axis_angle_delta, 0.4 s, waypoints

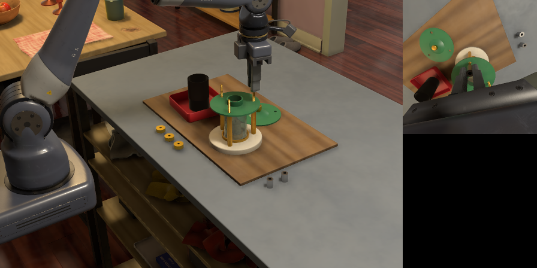R 579 -151 166, 0 0 -100, -28 -96 1, 14. Base. Camera -214 -1224 842, 44 73 -52, 85 -53 -4

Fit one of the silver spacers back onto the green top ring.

position: 0.0 0.0 -1.0; gripper: 0.0
base: 0.0 0.0 0.0
